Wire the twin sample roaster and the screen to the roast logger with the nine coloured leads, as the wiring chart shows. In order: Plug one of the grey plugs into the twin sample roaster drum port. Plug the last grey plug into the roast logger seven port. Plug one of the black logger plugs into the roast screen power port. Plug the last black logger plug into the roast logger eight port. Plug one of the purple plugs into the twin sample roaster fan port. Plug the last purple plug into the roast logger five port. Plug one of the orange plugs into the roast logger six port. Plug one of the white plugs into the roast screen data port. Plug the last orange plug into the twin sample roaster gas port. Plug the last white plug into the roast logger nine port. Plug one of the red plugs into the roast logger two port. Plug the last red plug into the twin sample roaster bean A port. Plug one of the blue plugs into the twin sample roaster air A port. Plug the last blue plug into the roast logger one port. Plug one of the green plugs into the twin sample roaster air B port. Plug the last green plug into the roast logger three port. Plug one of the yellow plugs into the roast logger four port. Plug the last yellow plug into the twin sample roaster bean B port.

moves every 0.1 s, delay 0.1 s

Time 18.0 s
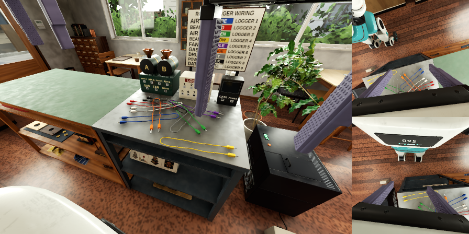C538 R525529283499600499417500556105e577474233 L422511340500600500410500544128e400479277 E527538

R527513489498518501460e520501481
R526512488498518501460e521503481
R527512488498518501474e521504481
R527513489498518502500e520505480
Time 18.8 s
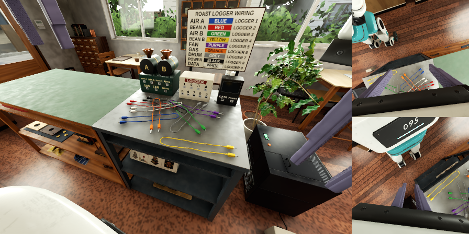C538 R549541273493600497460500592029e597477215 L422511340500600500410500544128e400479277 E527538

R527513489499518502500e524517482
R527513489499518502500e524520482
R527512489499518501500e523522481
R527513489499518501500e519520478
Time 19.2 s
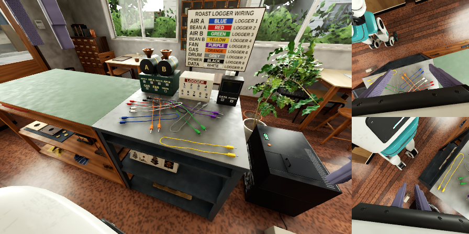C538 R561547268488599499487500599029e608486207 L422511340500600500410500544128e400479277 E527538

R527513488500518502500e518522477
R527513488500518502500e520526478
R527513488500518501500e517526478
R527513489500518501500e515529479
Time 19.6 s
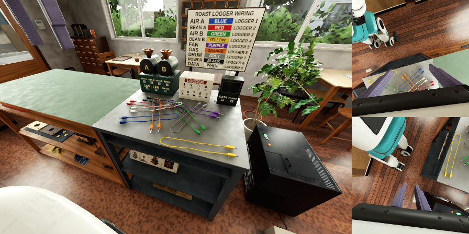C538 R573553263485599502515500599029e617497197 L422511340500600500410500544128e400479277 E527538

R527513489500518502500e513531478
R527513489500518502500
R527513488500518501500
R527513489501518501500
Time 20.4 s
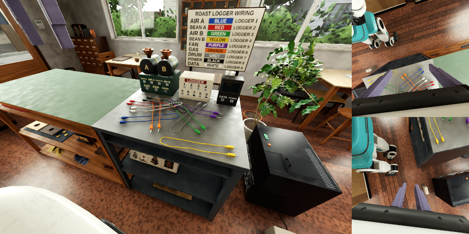C538 R598564253484598514567500575029e624523176 L422511340500600500410500544128e400479277 E527538

R527513489501518501500
R527513489501518501500
R526512489501517501500
R524511489501516500500
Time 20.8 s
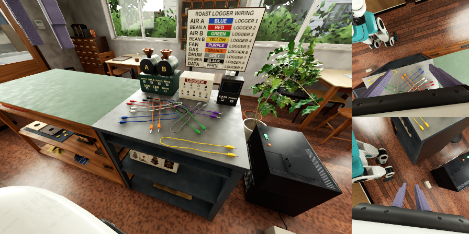C538 R610570248486597521585501553029e623537168 L422511340500600500410500544128e400479277 E527538

R518509492501512500500
R510505496500507499500
R504501499500503499500
hold
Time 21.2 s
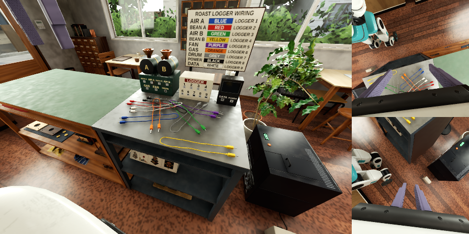C538 R616573245490597524592500539029e621545163 L422511340500600500410500544128e400479277 E527538

R500500500
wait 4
L501501501501499500500
L502502502501497500500
L502502502501496499500
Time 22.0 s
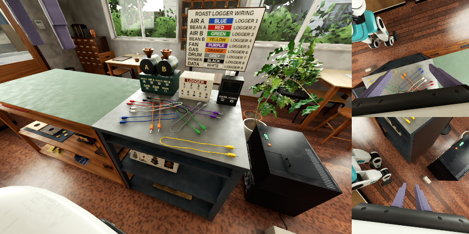C538 R616573245490597524592500539029e621545163 L423512340500600501410500543128e400479277 E527538

L503503503502495499500
L503504504503493499500
L504504505503491499500
L505504505504490498500
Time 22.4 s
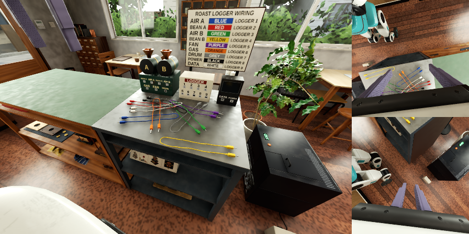C538 R616573245490597524592500539029e621545163 L424513342501600504406500534128e400479276 E527538

L506505505504490498500e499498492
L507507506504488497500e499497492
L508507507505487497500e498499492
L508507507505486496500e497500492
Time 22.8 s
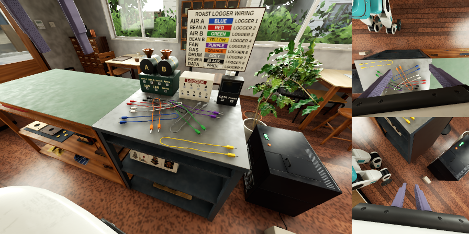C538 R616573245490597524592500539029e621545163 L427516344503599511401501517128e399479273 E527538

L509508506505484495500e496500491
L510509506505483494500e496500490
L511509507505482492500e496500490
L512510507505481491500e496500489
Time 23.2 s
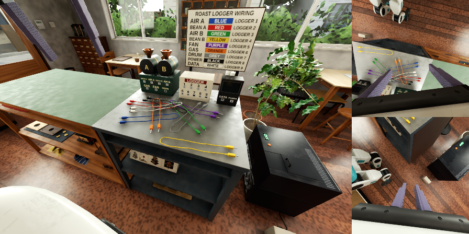C538 R616573245490597524592500539029e621545163 L431520347507598520401509492128e398478269 E527538

L512511506505480490500
L513511505504479489500
L514511505503478487500
L515511504503477486500
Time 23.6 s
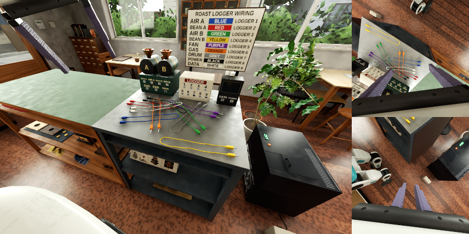C538 R616573245490597524592500539029e621545163 L437525350515594530411526463128e396479264 E527538

L515511504503477484500
L516511505503476482500
L516511506503476479500
L516508509505477477500
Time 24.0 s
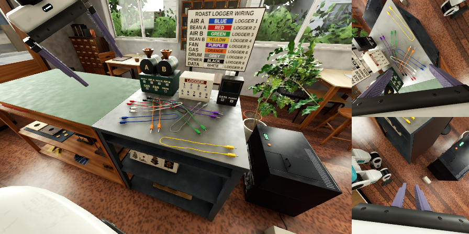C538 R616573245490597524592500539029e621545163 L444530352525587542440548436128e393480258 E527538

L514502513508480476500
L512495516512485477500e486514484
L510486520517492481500e483518488
L508476523523500486500
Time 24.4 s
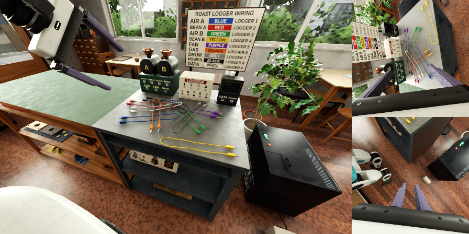C538 R616573245490597524592500539029e621545163 L450529358540568562479572434128e389484251 E527538

L506466523530505492500
L505455521536509499500
L506445516543511506500
L506437509550511513500
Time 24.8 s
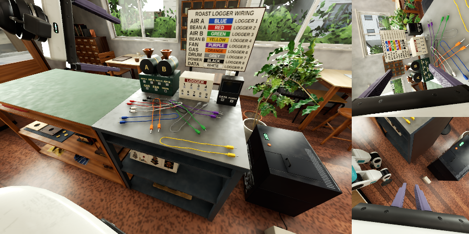C538 R616573245490597524592500539029e621545163 L453512368552528581481596479128e380494249 E527538

L507435498554510519500
L508439488554508522500
L509447481553504524500
L510456476553501525500e493516511
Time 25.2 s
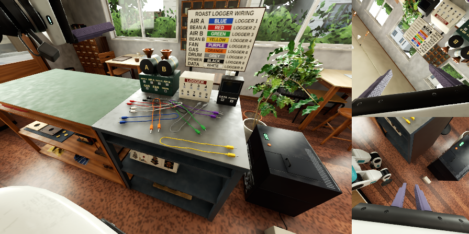C538 R616573245490597524592500539029e621545163 L456485366563479575457570556128e374506252 E527538

L511466472552499526500e493518513
L512476469551498525500e494518514
L514487466551497524500e495517514
L516496465551497523500e496516515
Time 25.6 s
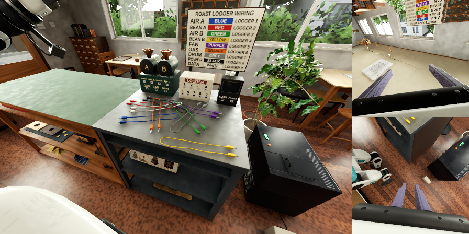C538 R616573245490597524592500539029e621545163 L461472353576456548442489581128e371513257 E527538

L517506466550497522500e497515515
L517516466549498522500e498515515
L516525468548499521500
L515533471547501519500
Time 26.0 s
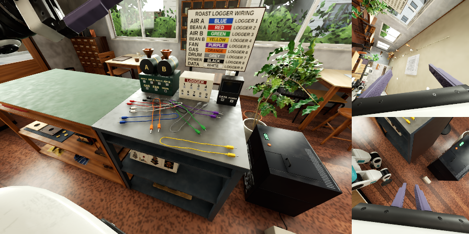C538 R616573245490597524592500539029e621545163 L469476337590460517456420541128e369519263 E527538

L513541474546502519500e500513515
L510547477544504519500e501513516
L507551481541506518500e501511514
L504555485537508518500e501511513
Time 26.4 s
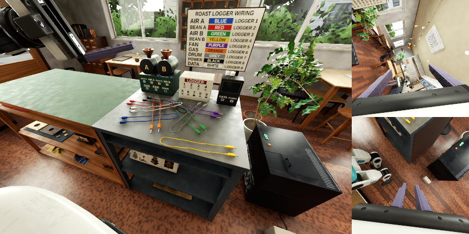C538 R616573245490597524592500539029e621545163 L474495326599485492483404478128e369525269 E527538

L500557487534509518500e502510513
L497558490530510518500e501510510
L494557492526510519500e502510511
L491556494522510520500e502509510
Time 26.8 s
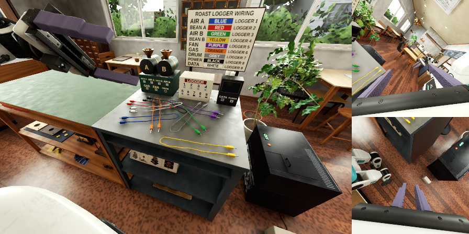C538 R616573245490597524592500539029e621545163 L474520321596519479501425434128e370529274 E527538

L488554496519509520500e501508507
L485551498517508520500e502508508
L483547500515507519500e502507507
L482543502512506519500e502506507
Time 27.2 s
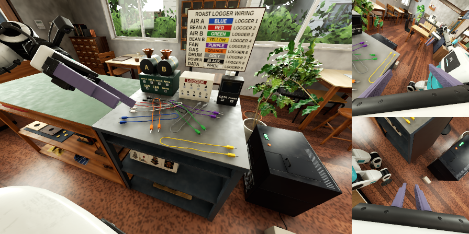C538 R616573245490597524592500539029e621545163 L468544319582552478509449415128e370533277 E527538

L481538504511505519500e502505507
L481533506510504518500e501505506
L480529507509502517500e502504506
L480525509509501516500e501504505
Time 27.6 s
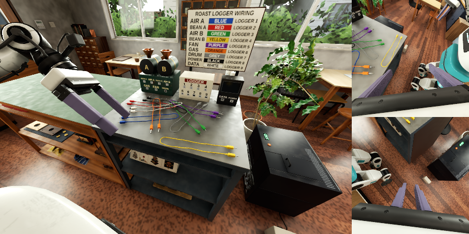C538 R616573245490597524592500539029e621545163 L459560322563576483515467407128e371535279 E527538

L481521509508501515500e502502505
L482517510508501514500e501502506
L483514510507500512500e501503504
L484510509507499511500e500502503
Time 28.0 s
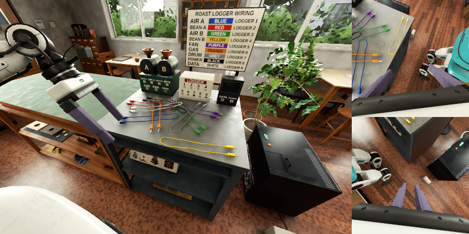C538 R616573245490597524592500539029e621545163 L451569326544589493519483403128e372537281 E527538

L485508508506499510500e501502503
L488506508505500508500
L490505508504500507500
L491504506504499506500
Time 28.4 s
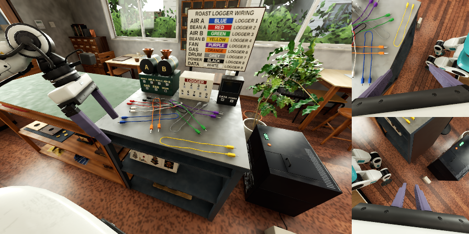C538 R616573245490597524592500539029e621545163 L445572330532595501522494403128e372537282 E527538

L493503504503499505500
L495501503502500503500
L497501503501500502500
hold
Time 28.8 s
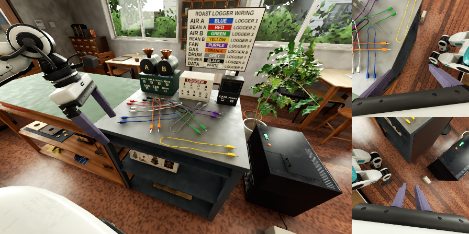C538 R616573245490597524592500539029e621545163 L442573332526596506523500403128e372537283 E527538

hold
hold
B500500502
B500500509
B500500518
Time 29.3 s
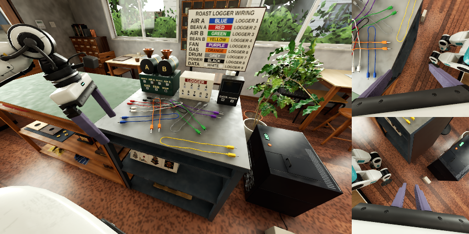C538 R616573245490597524592500539029e620545163 L442573332525597506523500403128e373537283 E527538

B500500527
L499500500 B500500536
R500500501 L499500499 B500500544
B500500550
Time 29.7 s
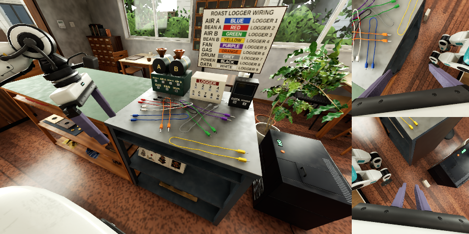C538 R616573245490597524592500539029e620545161 L442573332525597506523500403128e373537285 E527538

L499500500 B500500557
R499500500 B500500563
B500500568
B500500572
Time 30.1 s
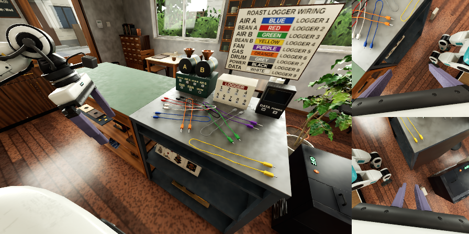C538 R616573245490597524592500539029e619544160 L441573332525597506523500403128e374537285 E527538

R500500501 B500500576
B500500578
R500500500 B500500580
B500500580
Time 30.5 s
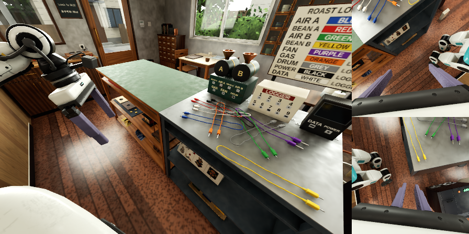C538 R616573245490597523592500539029e619544160 L441573332525597506523500403128e374537286 E527538

B500500579
B500500577
B500500574
B500500570
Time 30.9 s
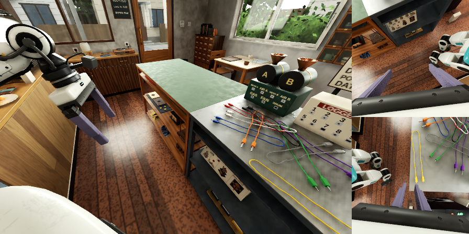C538 R616573245490597523592500539029e619544160 L441573332525597506523500403128e374537286 E527538

B500500566
B500500561
B500500554
B500500547
